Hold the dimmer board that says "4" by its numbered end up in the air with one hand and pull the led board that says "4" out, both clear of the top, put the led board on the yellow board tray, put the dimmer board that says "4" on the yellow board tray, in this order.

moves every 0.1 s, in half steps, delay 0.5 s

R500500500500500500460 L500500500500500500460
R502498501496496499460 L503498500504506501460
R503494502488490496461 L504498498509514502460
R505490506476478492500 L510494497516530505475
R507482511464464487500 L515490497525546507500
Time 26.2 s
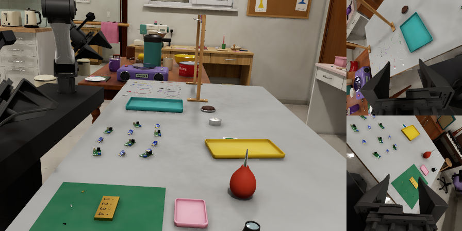C518 R440545401577558528560451437075 L437536565571567519473552419075

R513480513452450483500 L523490493535564507500
R520482513445440480500 L530492490539576505500
R525488514440434476500 L539492489542582502500
R529494512442434473500 L543494490542584497500
R536502513442432470500 L549498485545586494500
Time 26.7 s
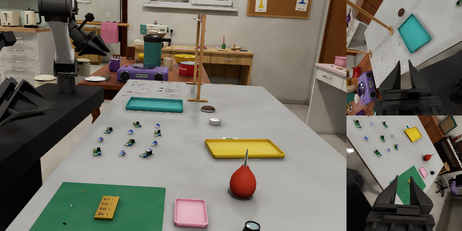C518 R441544402575559531566441453032 L439535564573568512458558430022

R541508512445432470500 L553500483545584491500
R549516515446432468500 L560502478543584487500
R555524517446432468500 L565504475541584483500
R558530522448432465500 L570506468539584482500
R562534525450430464500 L573508458537584478500
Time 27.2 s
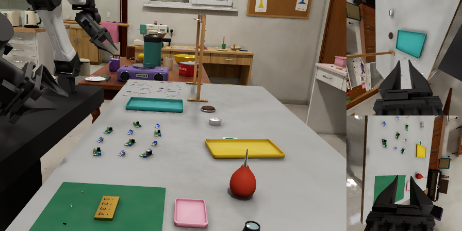C518 R447543406567562541559422521032 L448534560572568485431572493022

R567542531451430462500 L577510446537584475500
R569550538452430461500 L579514434534584473500
R567558547455432460500 L578516421530584470500
R568566553456430459500 L578520411528584466500
R563568556461432459500 L572520404526580467500
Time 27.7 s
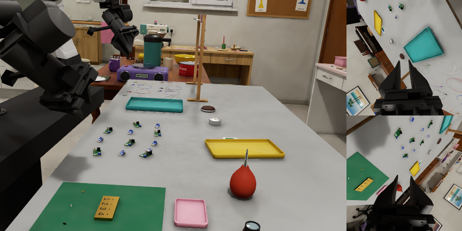C518 R459549411557565550510434574032 L464535552561567458461571559022

R556568558465436460500 L564518400522574469500
R543562556470446467500 L551514408516562472500
R532554550475456470500 L537514423513550477500
R522542537482468478500 L525512441509536482500
R516528525488478486500 L518508461506524489500
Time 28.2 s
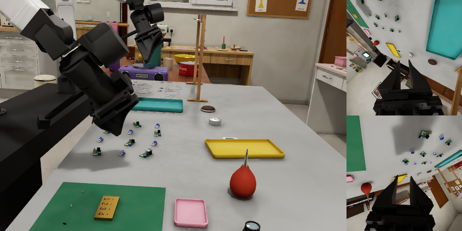C518 R475564422548567557446471579032 L482539532542566438530555578022

R511516516493488492500 L513504477503512492500
R508508509496494495500
hold
hold
hold
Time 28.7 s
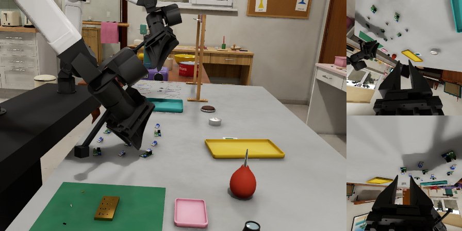C518 R481576432542568560419498558032 L489542515527566430566541564022

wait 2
R509504505500498497500
R513508510499498494500
R518516516501496493500
R521522522501494493500
R521526522501494493500
R520522523502494491500
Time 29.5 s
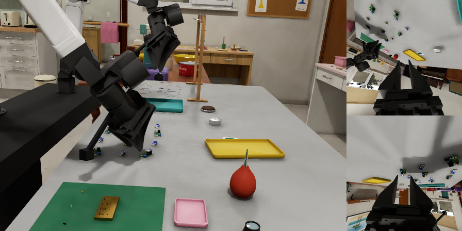C518 R482577433542568560418500557032 L490542514527566429567539562022

R517518521502494491500
R515514517
R511510511501496496500
R508508509
R501514506498498499500
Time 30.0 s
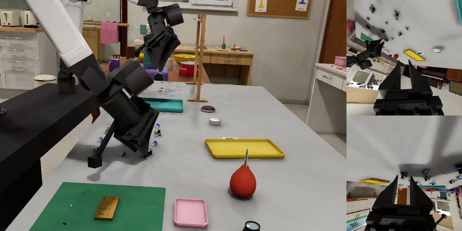C518 R485582437543565562416504554032 L490542514527566429567539562022

R495520504499498502500
R493522502
hold
hold
hold
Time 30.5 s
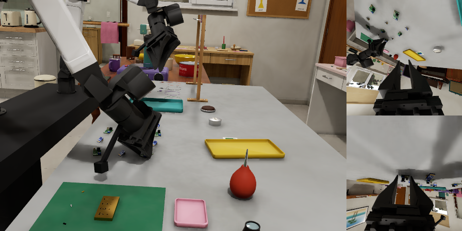C518 R487583439544564563415506553032 L490542514527566429567539562022

hold
R492522501498498503477
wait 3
R496510499496500502500 L505504494502504497500
R503486502497500498500 L511506483504510495500
R506466505497498498500 L515508461506520489500
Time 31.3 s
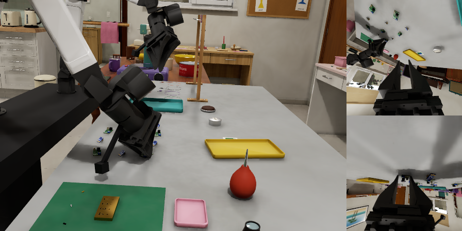C518 R487583439543563564415505552019 L490542514527566429567539562022

R508446509500496497500 L520512435505532484500
R512432514504492495500 L520514415506540479500
R512426517504488495500 L521516405506544476500
R509428517504484495500 L514516400506544476500
R506432515502480497500 L507518399504544475500
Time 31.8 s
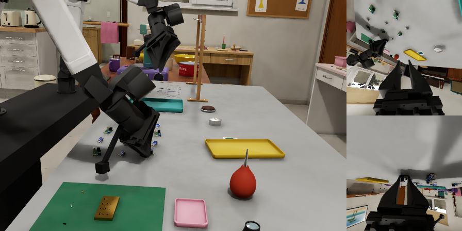C518 R487583440543564564415506552019 L491542511525566429571538560022

R501444518503474500500 L501518400503542477500
R499458524505470504500 L498520398502542478500
R499470527508468503500 L493520401502540478500
R500482526508468503500 L488518407500536480500
R499492524508470503500 L484516419501530483500
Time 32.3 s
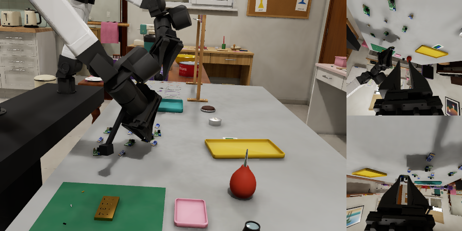C518 R488570442538563568411505545019 L493545490511565425592522533022

R498496519508476503500 L489514433501524486500
R499500514506482502500 L491512450500518490500
R500500510504488501500 L497508465499514492500
R502500507504492501500 L499506479
hold
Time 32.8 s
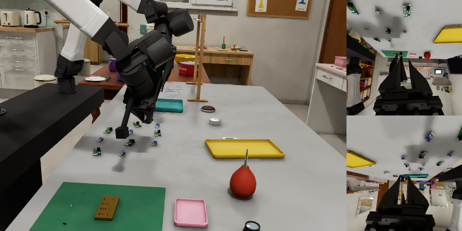C518 R487562448518561577402502522019 L490549467497564423600506501022

L505502494
hold
hold
hold
hold
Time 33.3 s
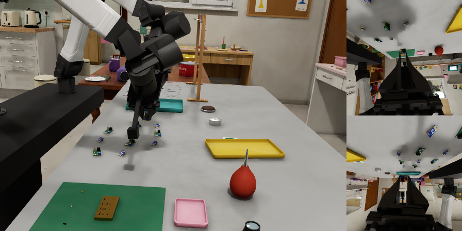C518 R487562450509558581401500511019 L488551458492564424599500489022

hold
L499512492498502503500
L494520488495504506500
L493528480490506510500
L494534475489506511500
L496540476487506513500
L498538483489504511500
L495532484489504511500
L495526486491504508500
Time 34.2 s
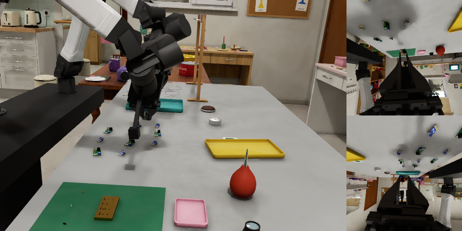C518 R487561450509558581401500511019 L488553456489561422599502487022

L496522492494502508500
L497518498
L497516498498502506500
hold
hold
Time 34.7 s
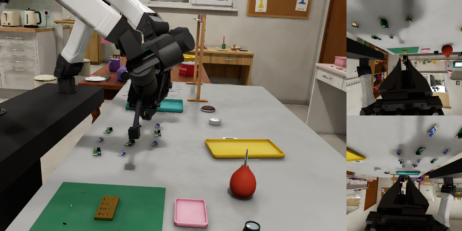C518 R487561450509558581401500511019 L487558451482552417598507483022

L499508502
hold
hold
hold
L499508502500500503478
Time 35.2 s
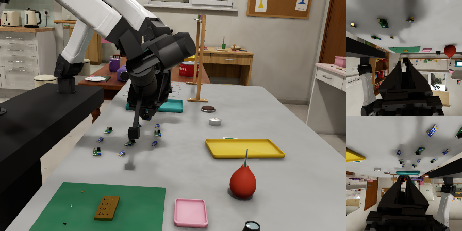C518 R487562450509558581401500511019 L487560451480551416598508482022

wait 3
R501510498499500502500 L501496498497500500500
R496524492494502505500 L503472492492502497500
R493536487489504507500 L504456488488504493500
R489544481487504510500 L505446486486504492500
R486552479486506512500 L503436482482506491500
R483558479485506513500 L506428482480506490500
R482564474482506514500 L504422478479508488500
R479568471481506515500 L503416477477508490500
R478570470479508517500 L506412476476508489500
R475574470 L502410474
R476576466477508517500 L504408475474508488500
hold
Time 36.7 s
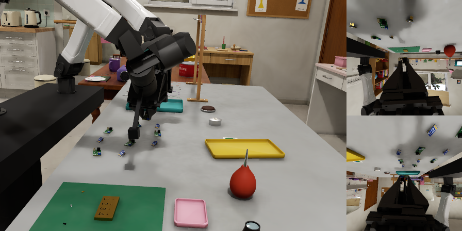C518 R486562450509558581401500511019 L487559451480550416598507482011

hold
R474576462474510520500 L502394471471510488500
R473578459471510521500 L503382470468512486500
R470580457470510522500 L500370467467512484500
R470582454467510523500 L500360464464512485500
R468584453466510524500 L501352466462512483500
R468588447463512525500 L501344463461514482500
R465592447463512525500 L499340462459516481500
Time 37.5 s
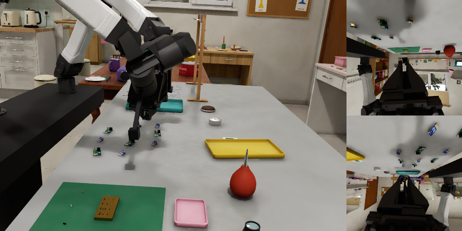C518 R486562451508557582401500511019 L487559451480550416598508482011

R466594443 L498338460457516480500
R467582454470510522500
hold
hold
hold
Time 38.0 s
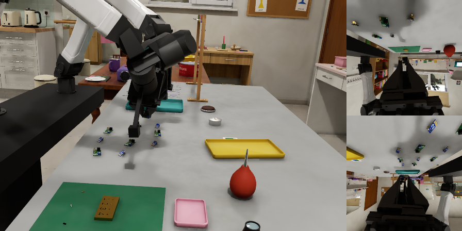C518 R486561451508558581401499510019 L487556451480550416598509481011

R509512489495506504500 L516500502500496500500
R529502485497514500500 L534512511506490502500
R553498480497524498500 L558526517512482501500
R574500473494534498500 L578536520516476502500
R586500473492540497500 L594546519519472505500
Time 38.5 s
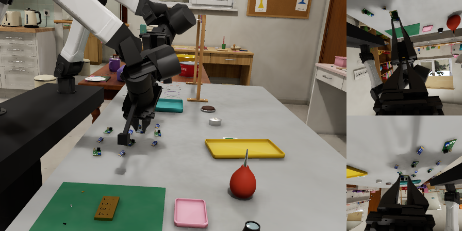C518 R483570445507569572402493516019 L487538447479538410597497476011

R590498478494542495500 L598550517519470505500
R592498485496542495500 L598556517520468503500
R591502490496542495500 L593560517520468503500
R589504490498542496500 L594560512519468502500
R587504489499544494500 L593564514516468502500
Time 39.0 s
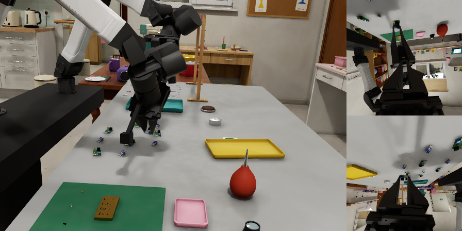C518 R493569441520571568406495533019 L498542450489545411599499488011

R585506492502544494500 L589570516516466502500
R581508490503542492500 L581574517513468503500
R570512491505536494500 L562574515512474501500
R558514494505528494500 L543568513509480502500
R540516498504520495500 L528552509506486502500
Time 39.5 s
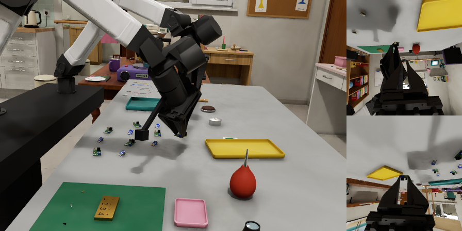C518 R513569438543572555422499563019 L521554453511558419599500513011

R524516498502512497500 L522530504503492500500
R514512495 L516516502
hold
hold
hold
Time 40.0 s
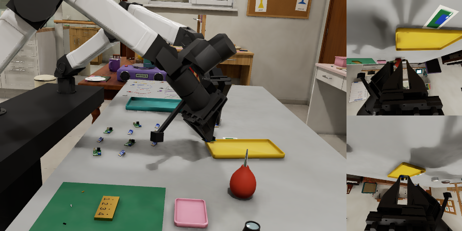C518 R528570436561568541443501582019 L535570456525565429594499533011

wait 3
L509512502498500499500
L509518502497502498500
L512528501496504499500
L511544506
L504562508499502504500
L498566509499502504500
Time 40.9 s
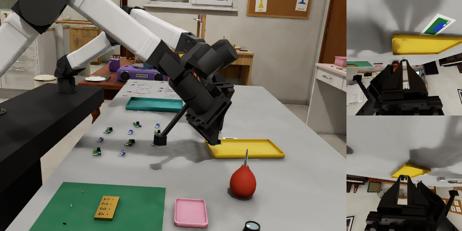C518 R530572436563567540446501584019 L536571456527565429594499534011

L497556508
L498544506500502503500
L499534504
L498532503500502503500
hold
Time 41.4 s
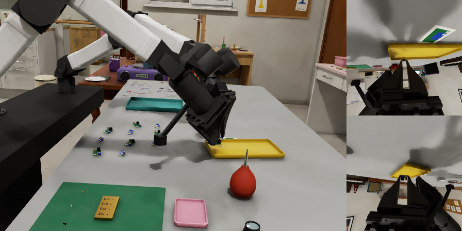C518 R530572436563567540446501584019 L538579457526564428595499533011

L495532506502502504510
hold
hold
hold
hold
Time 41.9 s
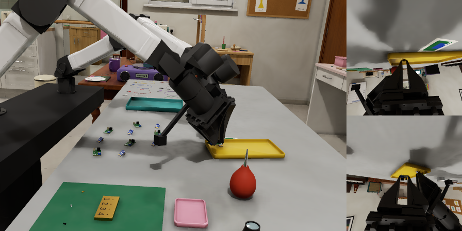C518 R530572436563567540446501584019 L538581456525563427595499532011

hold
R512506507 L502492504500500500500
R521508516499500502500 L506460502498500496500
R539508528 L498444509
R552508540498498499500 L492432517498502499500
R558514550498496496500 L489418524
R555524553 L488410529
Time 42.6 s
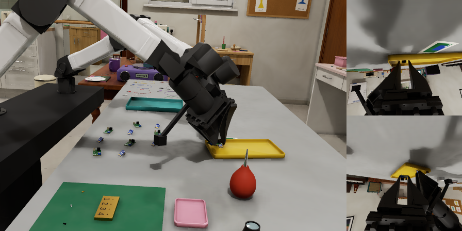C518 R530572437563567540446501584019 L539582457525563427595498532021

R548540549497496498500 L484418533
R537552541496496499500 L482438537
R521558529497496500500 L477460536
R509556517497498500500 L476474532
R504542508 L480480523
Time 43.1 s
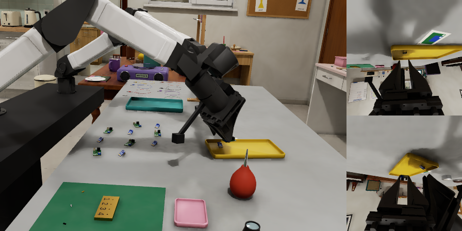C518 R543572446564565541444503583019 L536571461525563427595499531021

R506526505498498499500 L486480515500500500500
hold
R501514506498498499512
hold
hold
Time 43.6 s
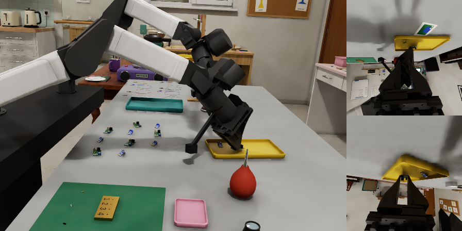C518 R548581452564564541443505582019 L532563468525563427595499531021

hold
hold
hold
R503480500500500497500
R502446497501500496500
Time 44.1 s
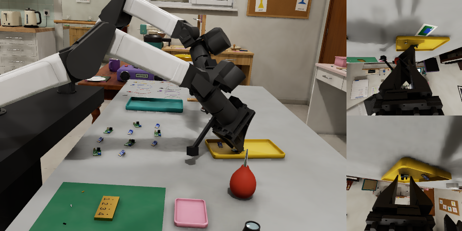C518 R549581452565563542443505582031 L532563468525563427595499531021

R489422491501498498500
R475404483501498498500
R464394472
R461398462
R465424463
R472456471
R482484484
R489492494501498498500
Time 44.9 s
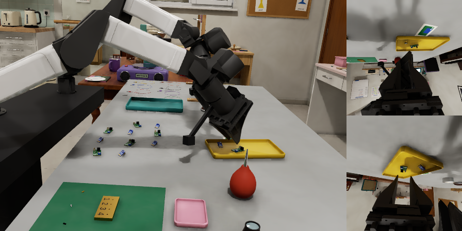C518 R544570449564565542442504582031 L532563468525563427595499531021

hold
hold
hold
hold
hold
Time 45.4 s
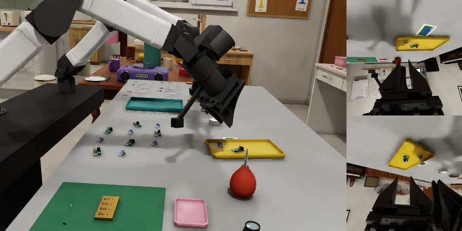C518 R538562443565564542443504582031 L532563468525563427595499531021

hold
hold
hold
hold
hold
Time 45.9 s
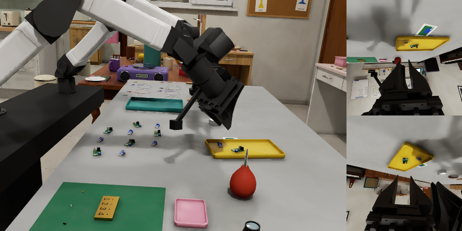C518 R538562443564564542443504582031 L532563468525563427595499531021

hold
hold
hold
hold
hold
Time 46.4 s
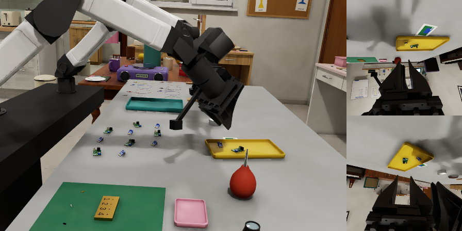C518 R538562443564564542443504582031 L532563468525563427595499531021

done
